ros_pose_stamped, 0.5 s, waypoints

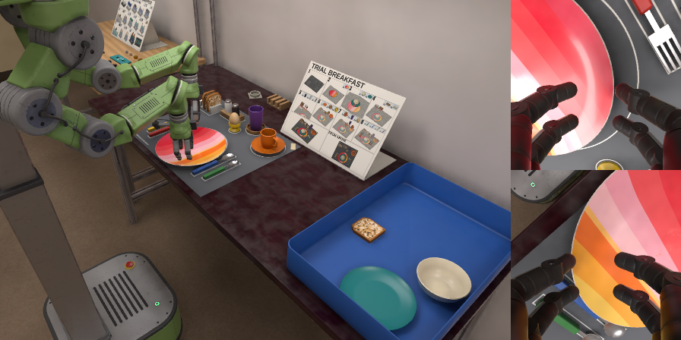R 386 -77 65, 11 14 -98, 59 79 17, 37, tips 18 -27 147, 18 26 146, -18 26 146, -18 -26 147. L 528 101 64, -11 -14 -98, 60 78 -18, 36, tips 19 26 147, 18 -26 147, -18 -26 147, -18 26 146. Base. Camera -134 -1100 823, 51 62 -60, 77 -63 0
right_pose: {position: {x: 0.3858, y: -0.0766, z: 0.0653}, orientation: {x: 0.316, y: 0.945, z: 0.082, w: 0.030}}
right_gripper: {position: 0.0366}
right_thumb: {thumb_x: 0.0185, thumb_y: -0.0265, thumb_z: 0.1467}
right_index: {index_x: 0.0184, index_y: 0.0261, index_z: 0.1465}
right_middle: {middle_x: -0.0184, middle_y: 0.0256, middle_z: 0.1465}
right_ring: {ring_x: -0.0184, ring_y: -0.0260, ring_z: 0.1467}
left_pose: {position: {x: 0.5277, y: 0.1014, z: 0.0643}, orientation: {x: -0.319, y: -0.944, z: 0.085, w: 0.032}}
left_gripper: {position: 0.0360}
left_thumb: {thumb_x: 0.0186, thumb_y: 0.0258, thumb_z: 0.1468}
left_index: {index_x: 0.0184, index_y: -0.0262, index_z: 0.1468}
left_middle: {middle_x: -0.0184, middle_y: -0.0256, middle_z: 0.1467}
left_ring: {ring_x: -0.0184, ring_y: 0.0258, ring_z: 0.1461}
base: {forward: 0.0000, left: 0.0000, turn_left: 0.000}

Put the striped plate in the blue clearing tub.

right_pose: {position: {x: 0.3677, y: -0.0772, z: 0.0334}, orientation: {x: 0.379, y: 0.921, z: 0.080, w: 0.035}}
right_gripper: {position: 0.0369}
right_thumb: {thumb_x: 0.0185, thumb_y: -0.0270, thumb_z: 0.1465}
right_index: {index_x: 0.0184, index_y: 0.0257, index_z: 0.1465}
right_ring: {ring_x: -0.0184, ring_y: -0.0259, ring_z: 0.1468}
left_pose: {position: {x: 0.5376, y: 0.0932, z: 0.0330}, orientation: {x: -0.381, y: -0.920, z: 0.080, w: 0.035}}
left_gripper: {position: 0.0364}
left_thumb: {thumb_x: 0.0186, thumb_y: 0.0261, thumb_z: 0.1461}
left_index: {index_x: 0.0184, index_y: -0.0264, index_z: 0.1461}
left_middle: {middle_x: -0.0184, middle_y: -0.0262, middle_z: 0.1470}
left_ring: {ring_x: -0.0184, ring_y: 0.0262, ring_z: 0.1462}
